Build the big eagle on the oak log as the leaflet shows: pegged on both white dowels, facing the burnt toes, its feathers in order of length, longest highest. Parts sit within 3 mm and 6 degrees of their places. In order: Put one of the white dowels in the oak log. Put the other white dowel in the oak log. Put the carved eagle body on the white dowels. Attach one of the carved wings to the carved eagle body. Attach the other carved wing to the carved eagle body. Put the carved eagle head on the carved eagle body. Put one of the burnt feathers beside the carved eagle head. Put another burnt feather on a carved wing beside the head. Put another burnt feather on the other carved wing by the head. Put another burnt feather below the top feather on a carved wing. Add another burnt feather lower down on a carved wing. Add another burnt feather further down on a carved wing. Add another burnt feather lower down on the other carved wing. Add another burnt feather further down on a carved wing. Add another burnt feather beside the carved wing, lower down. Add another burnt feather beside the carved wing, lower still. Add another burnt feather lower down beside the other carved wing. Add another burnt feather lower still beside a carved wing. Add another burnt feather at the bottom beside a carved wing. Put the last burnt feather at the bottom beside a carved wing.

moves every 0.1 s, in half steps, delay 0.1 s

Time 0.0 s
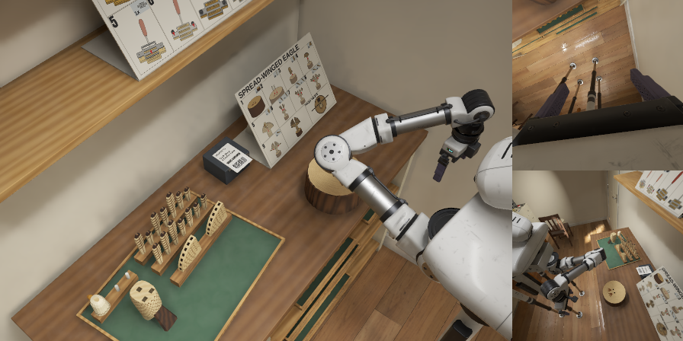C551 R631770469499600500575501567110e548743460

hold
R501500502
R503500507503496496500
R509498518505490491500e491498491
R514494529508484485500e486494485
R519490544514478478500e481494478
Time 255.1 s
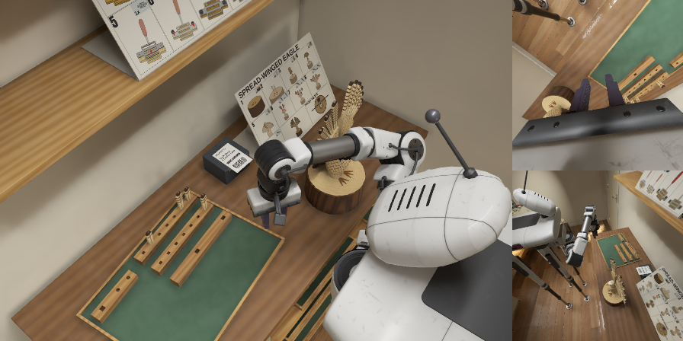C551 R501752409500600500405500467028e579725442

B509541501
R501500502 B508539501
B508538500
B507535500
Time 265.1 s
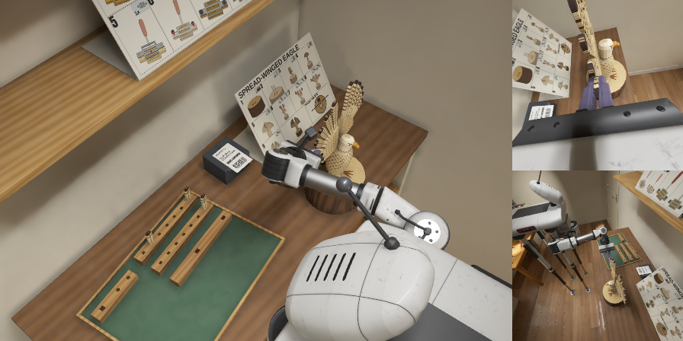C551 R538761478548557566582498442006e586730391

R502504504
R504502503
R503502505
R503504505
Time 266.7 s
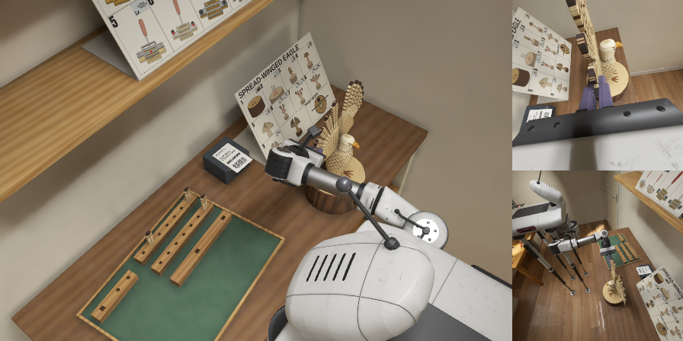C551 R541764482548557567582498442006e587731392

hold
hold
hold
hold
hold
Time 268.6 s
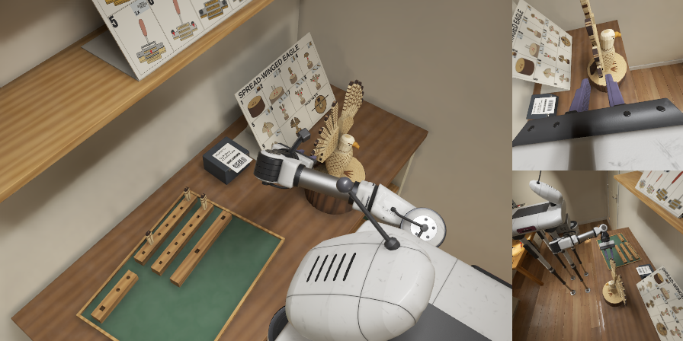C551 R529762473545565562582498443028e583728395

R392562501466498523500e441536581
R380572513465498523500
R374574520466498525500e417534582
R373574523466498525500e415520567
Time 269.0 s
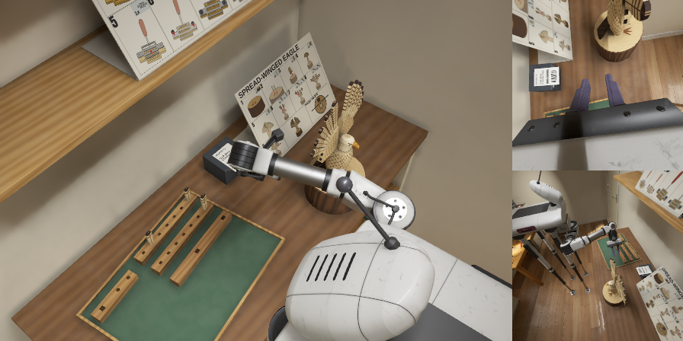C551 R505776475532584544583497444028e568735412

R373574523466498525500e412528562
R373576521466496525500e411550560
R374576520466496527500e411564556
R379572520468498526500
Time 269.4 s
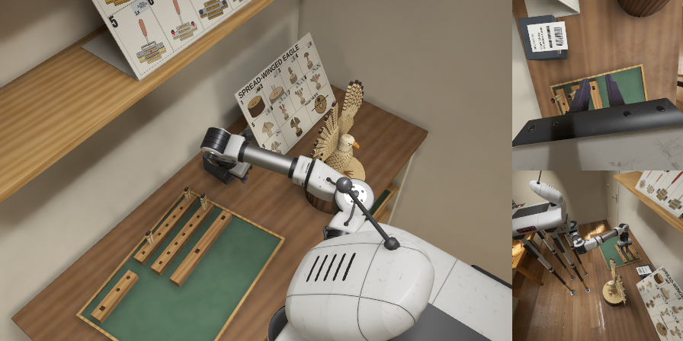C551 R479792479516596521584498446028e549744424

R390564519472498525500
R410556516476498520500
R433550512483498515500
R458542509489498510500
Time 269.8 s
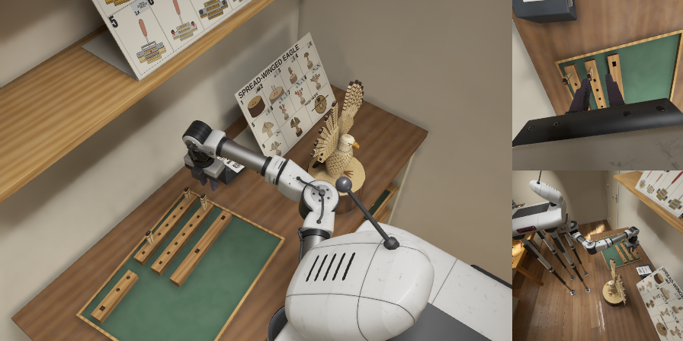C551 R459804482502600503585500447028e533754430

R477536507
R491526504499500503500
R498518501
hold
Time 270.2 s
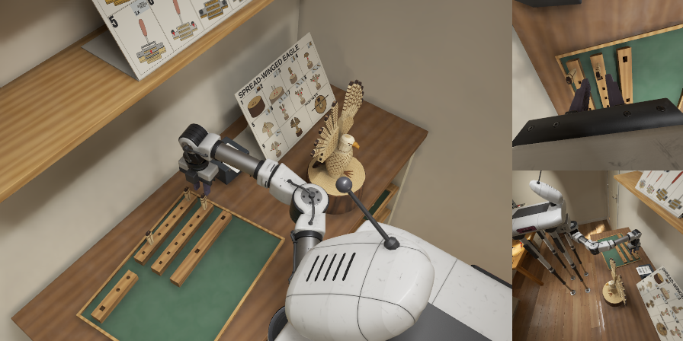C551 R456810482500600501585501448028e531758431

hold
hold
R500520500
R499540498
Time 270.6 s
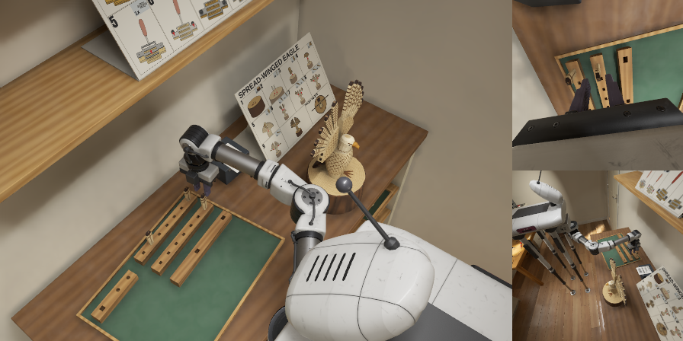C551 R456813482500600501585501448028e531758431

R499554498498500501500
R500554500
R500544500
R500530500
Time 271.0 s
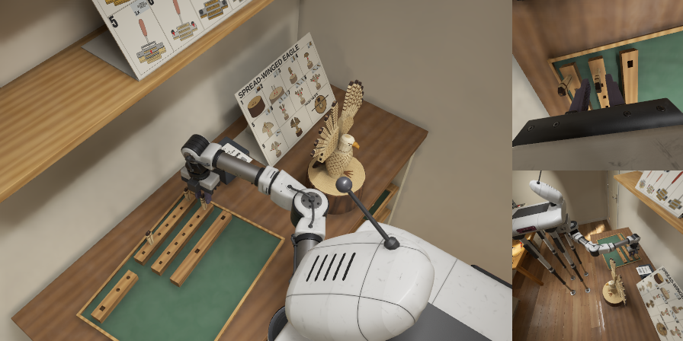C551 R456823482499600500585501448028e531764431

R500514500
hold
R500500500
hold
R500500500500500500472
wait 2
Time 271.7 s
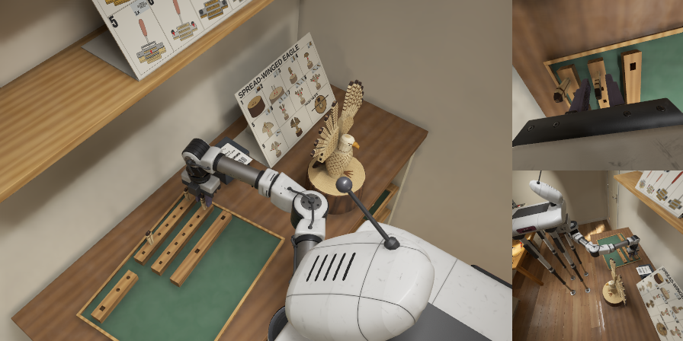C551 R456824482499600500585501448027e531765431

hold
hold
hold
R500498500
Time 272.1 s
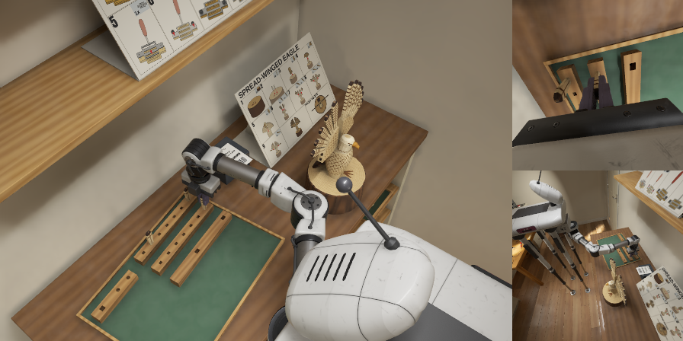C551 R456824482499600500585501448006e531765431

R500490500
R500478500
R504462498502500499500
R512448497504500498500
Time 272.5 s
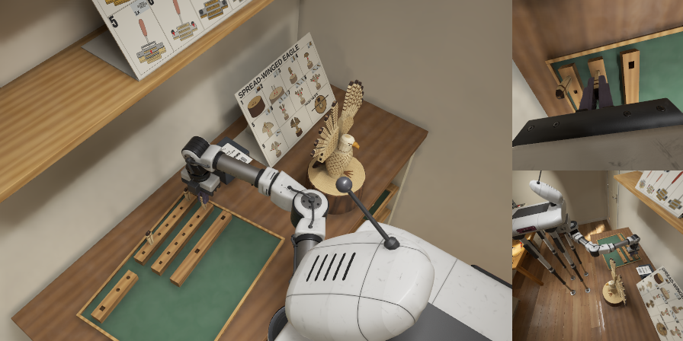C551 R456820482500600501585501448006e531762431

R537442494512500492500
R562440490520502486500
R592438485529502477500e577448476
R615434481535502472500e590442466
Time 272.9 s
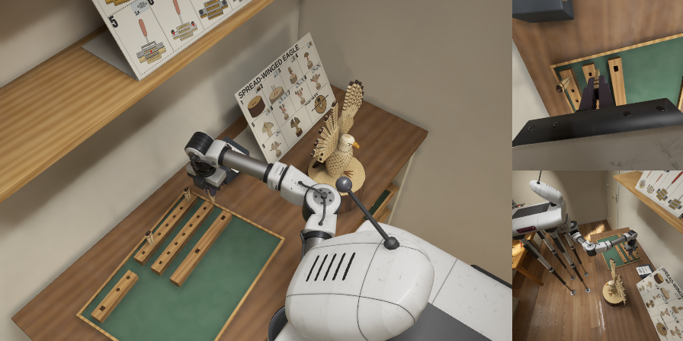C551 R471805480511598518585500447006e542753428

R625430478541502469500
R627428477541504469500
R627426477541504469500
R628426477541504469500
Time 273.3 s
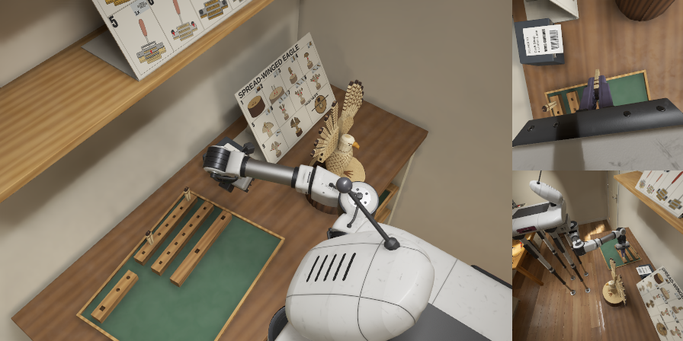C551 R494792476529586542584499445006e561739417

R628424477543502469500e578436423
R626424476543502469500e579466425
R623426479542502471500e577484424
R615432485538504473500e573496425
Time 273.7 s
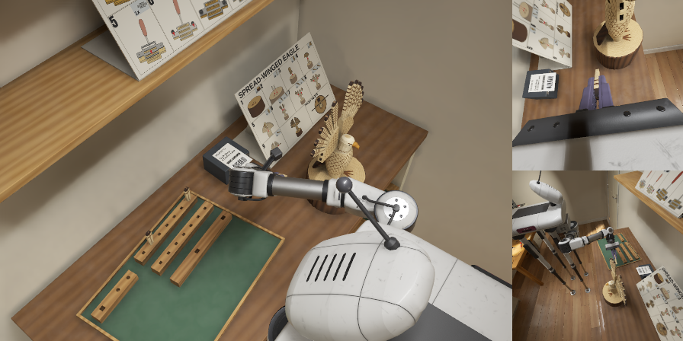C551 R520777471544562564583498444006e578730401

R599444495534502477500e559504434
R580460504527502483500e546510447
R561480515518502487500e530510466
R541496520510500493500e518506478
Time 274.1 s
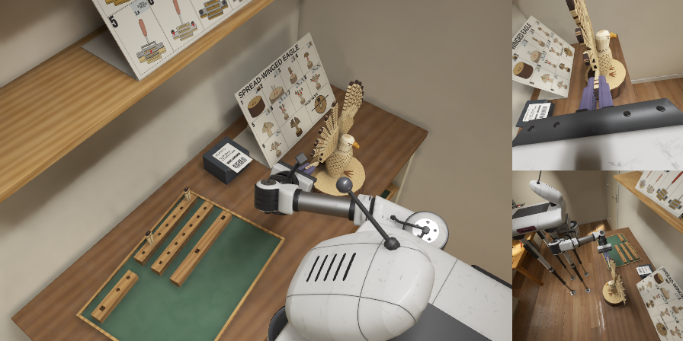C551 R537768471552542574582499443006e588731390

R525504519
R513506514
R506504508
R502502504
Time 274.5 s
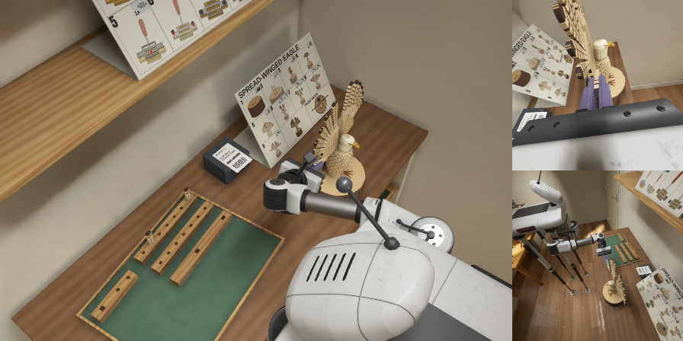C551 R541769474552541575582499443006e589732388

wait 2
R498500501
R494500505
R490500507
R490500507
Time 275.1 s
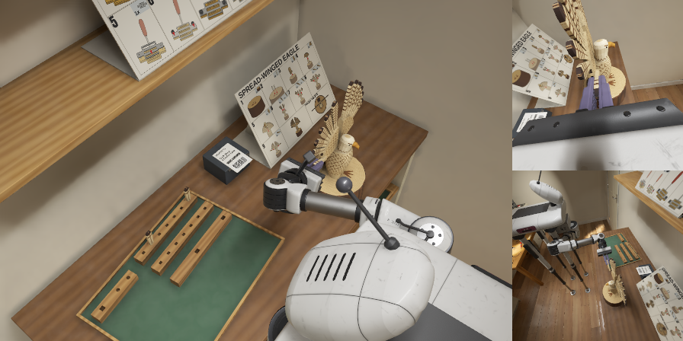C551 R540769475552541575582499443006e589732389

R489500505499502498500
R490500507
R490500507
R492502506
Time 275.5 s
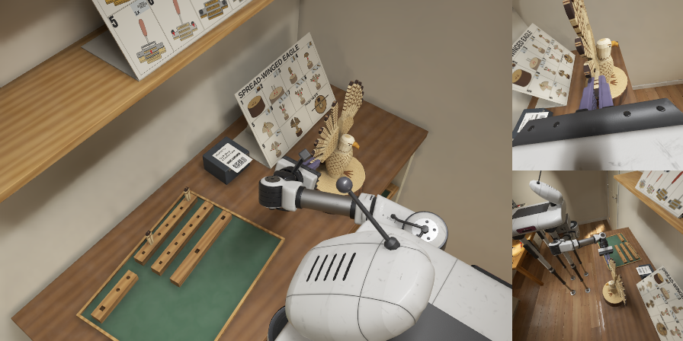C551 R538769476553541574582498442006e586731392

R495502504
R500502504
R502502504
R503502505
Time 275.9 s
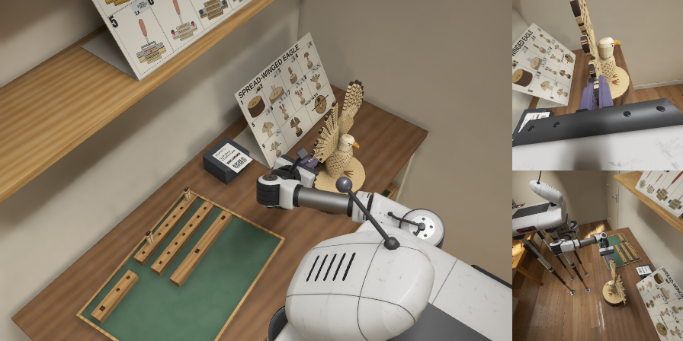C551 R537769477553541574582498442006e586732393

R503502505
R503502505
R504502503
R504502505
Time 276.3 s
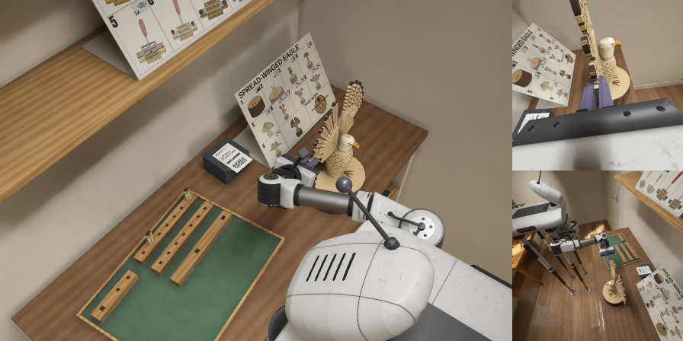C551 R538769478553540574582498442006e586732393

R505504506
R505504506
R505504506
R505504506
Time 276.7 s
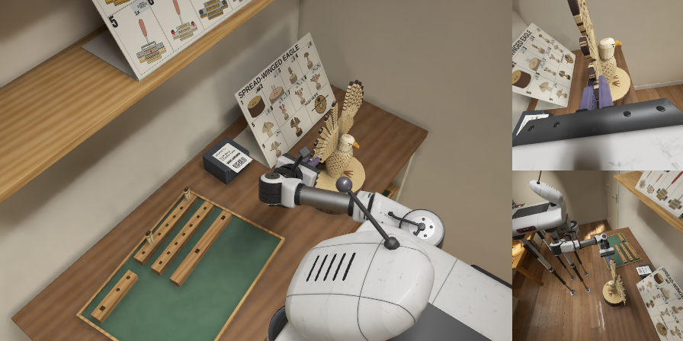C551 R539770479553540574582498442006e586732393

R503504507
R503504507
R503504507
R504504505
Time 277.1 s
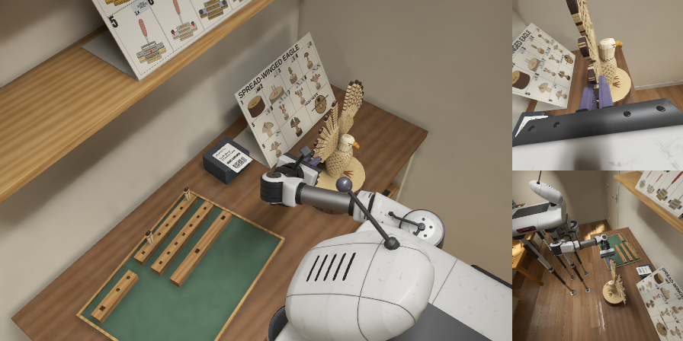C551 R540771481553540574582498442006e586733393

R504502505
R504502503
R500500500
hold
hold
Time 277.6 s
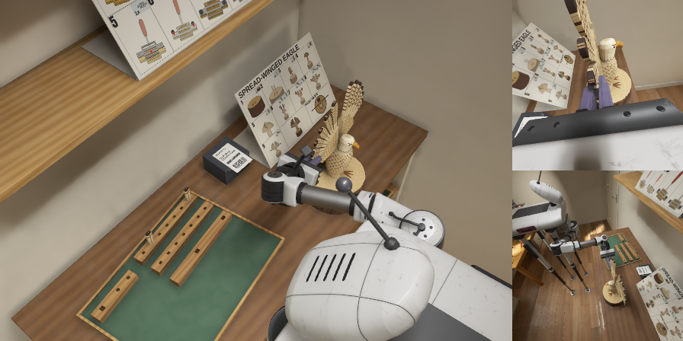C551 R540771481553540574582498442006e586733393

hold
hold
hold
R500500500500500500522
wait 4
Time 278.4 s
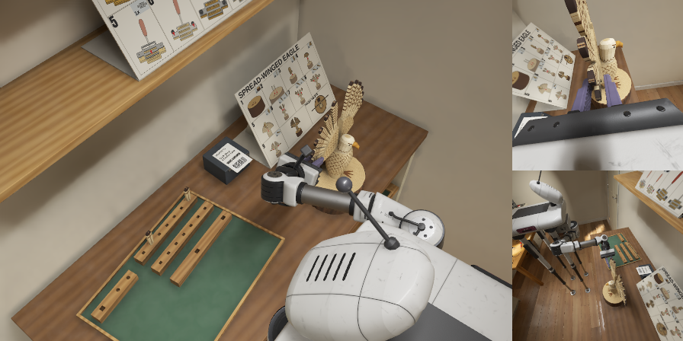C551 R540771481553540574582498442028e586733393

hold
R498498496
R492494488
R483490477
R466484465498500501500
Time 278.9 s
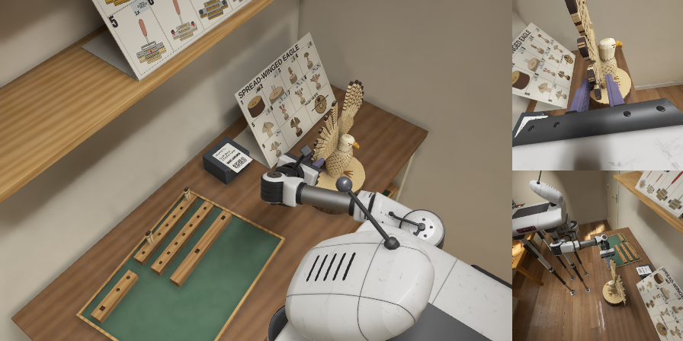C551 R539770480553540574582498442028e586732393

R444488458492498506500
R413500457480498514500
R385518459468500522500e444514569
R362534466461500525500e421508582
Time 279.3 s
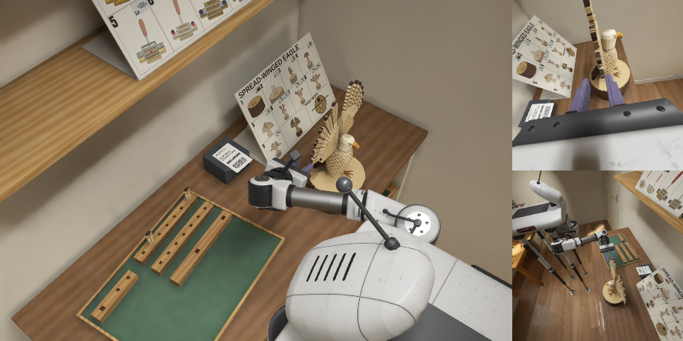C551 R525769471550551570582498443028e579731401

R351546471459498526500e409500579
R349548472461498525500e402502573
R350550469461498525500e399498562
R352552469461500525500e399512557
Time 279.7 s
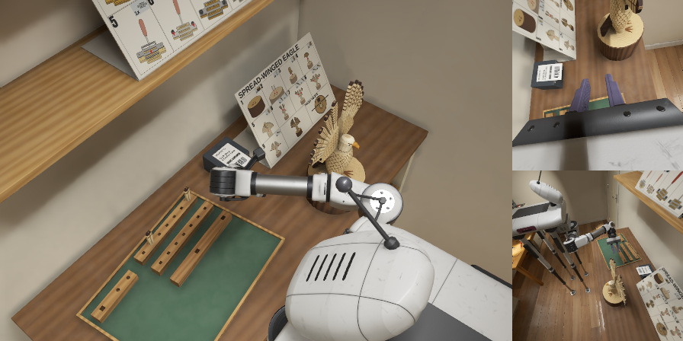C551 R491780464536579550583497445028e558731416

R352550469463500524500
R352554469463498524500e400526545
R351554471462498527500e402526536
R352554473463498529500
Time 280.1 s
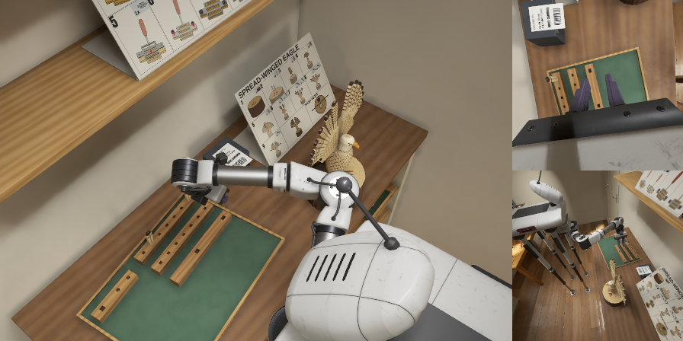C551 R464789458524593529584496446028e537736426

R353558475464498531500
R356558476465498530500
R368552479466498527500
R388546483474498524500
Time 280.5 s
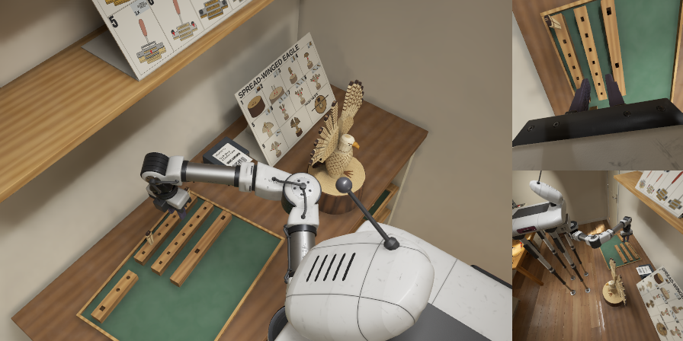C551 R434801452504600504585498447028e517749431

R414542488480500518500
R443540492486500513500
R467534496493500508500
R487526500
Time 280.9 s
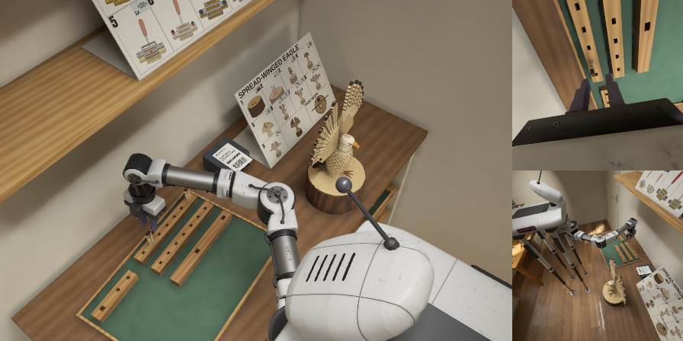C551 R418809449494599490585500447028e508758431

R496518502499500503500
R501510502
hold
hold
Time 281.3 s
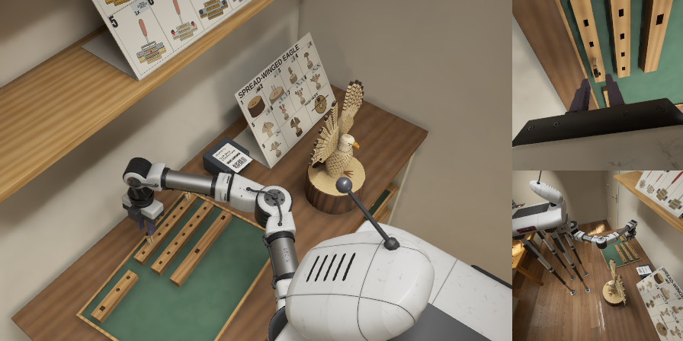C551 R417813449492599489585501447028e508759431

R499520503502500499500
R499540503
R499554503
R499552503
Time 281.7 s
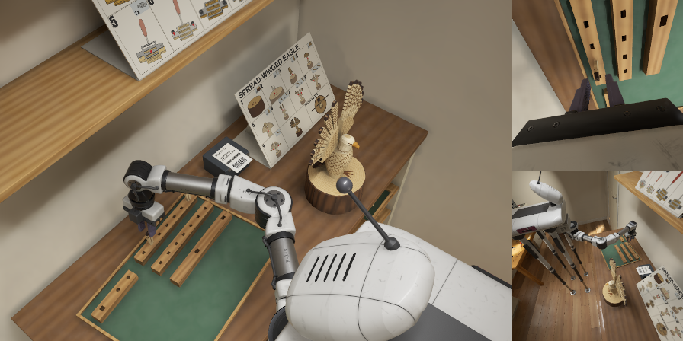C551 R416818450493599489585501447028e508762431

R498542501
R500530500
R500514500
hold
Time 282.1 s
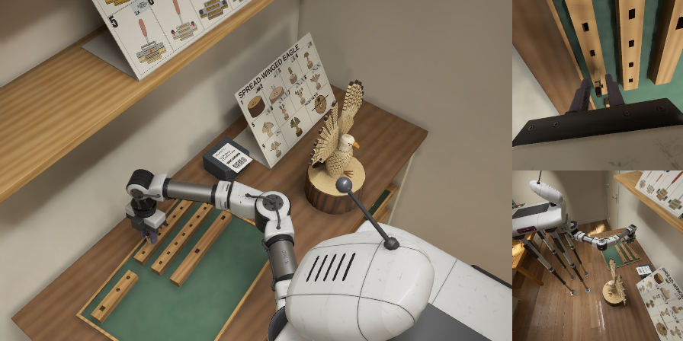C551 R416826450493599489585501448028e508766431

hold
R500500500500500500472
hold
hold
hold
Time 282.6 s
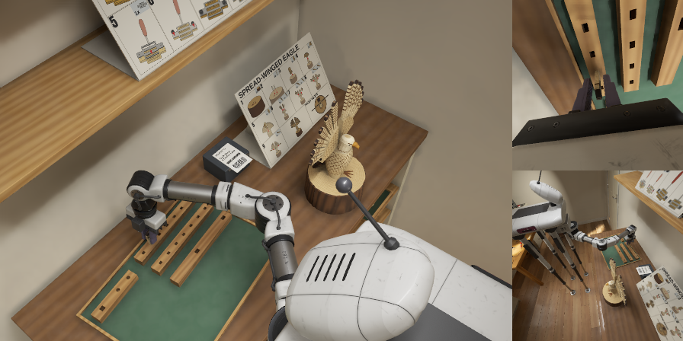C551 R416826450493599489585501448007e508766431

hold
hold
R500498500
R500490500
R500476500
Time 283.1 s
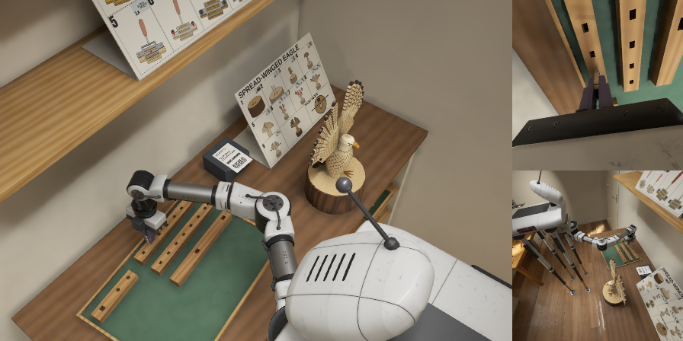C551 R416825450493599489585501448006e508765431

R504462500502500499500
R513452500504500498500
R540452505510500493500
R571456510518502487500
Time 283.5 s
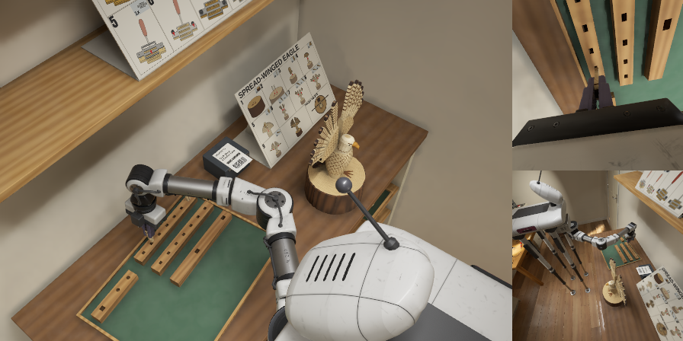C551 R420817450494600493585501448006e511760432

R603460515526502481500
R626460518531502476500
R638456521534502473500e589440487
R644454522535502472500e592440479
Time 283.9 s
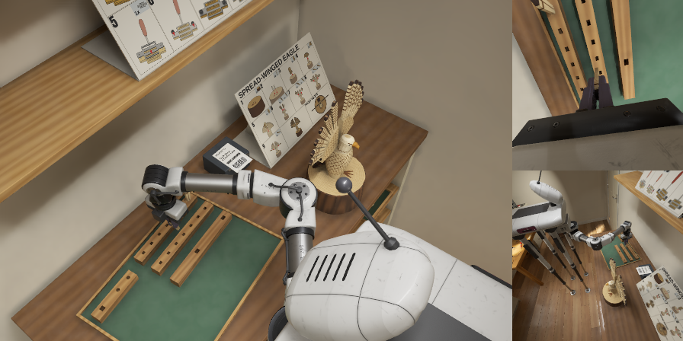C551 R448807454512598517584500446006e528748430

R644452522535502472500
R645452522535502472500
R645450522538502473500
R645450522538502473500
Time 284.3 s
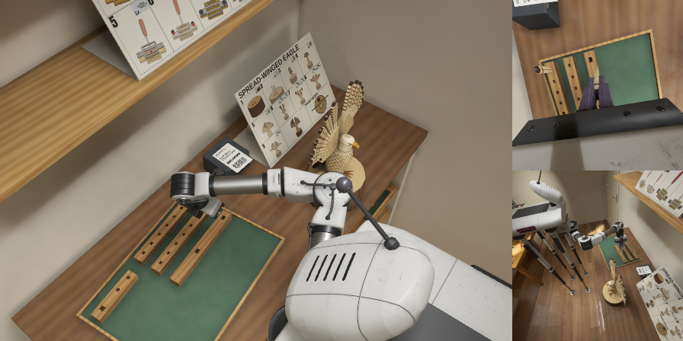C551 R478797459529586542584499445006e547735422

R644450522537502471500e585456446
R644450522535502472500e588484447
R644450522536502474500e592500443
R642450523538502473500e593502436
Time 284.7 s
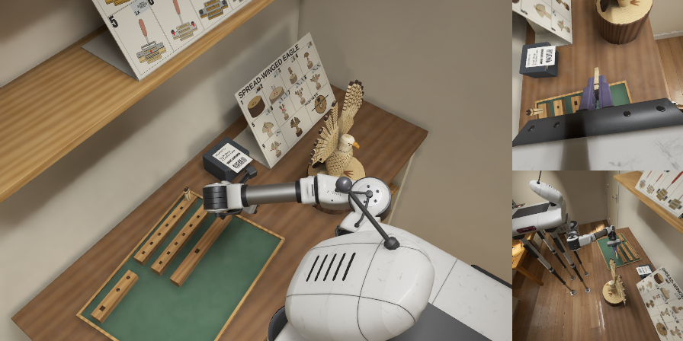C551 R504787463542569559583497444006e566729410

R637452523538502473500e585504433
R628454523535502477500e577508430
R609464524530502479500e561504438
R586474523524502484500e547508449
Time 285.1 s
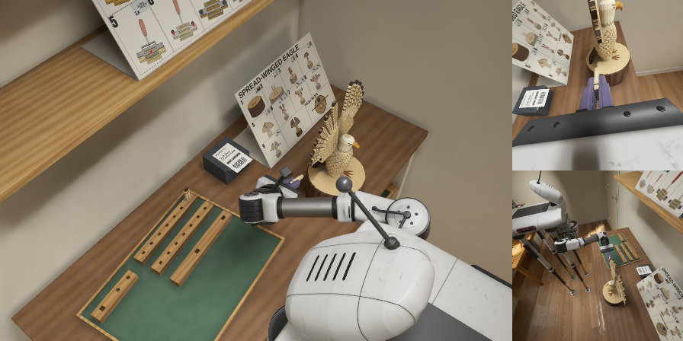C551 R530778468552544573582498443006e583730396

R560486524515500490500e530508466
R543494526508500494500e521508479
R526500523e509504491
R514504515502500499500
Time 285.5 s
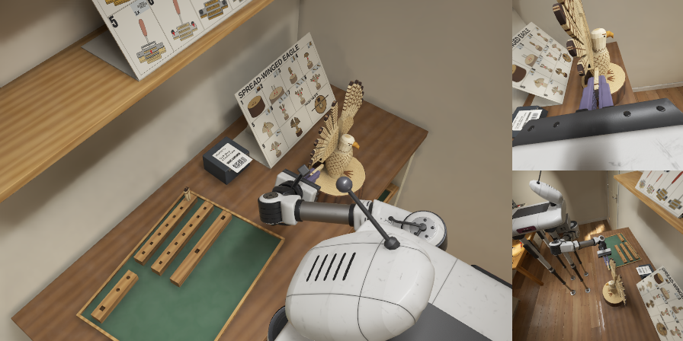C551 R540776473554536576582498443006e587732391

hold
R501500502
hold
hold
R499502503493500503500
